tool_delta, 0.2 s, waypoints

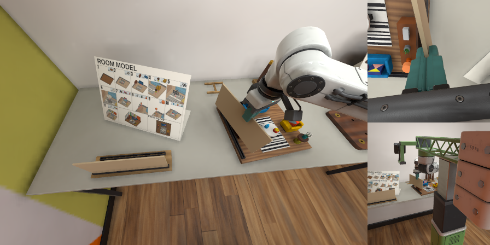R 226 362 257, -2 100 3, -91 0 -42, 4. Base. Head -3 57. Camera 561, 0 84 54, 100 0 0

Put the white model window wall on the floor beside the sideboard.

R497494520501499516496 B500500500
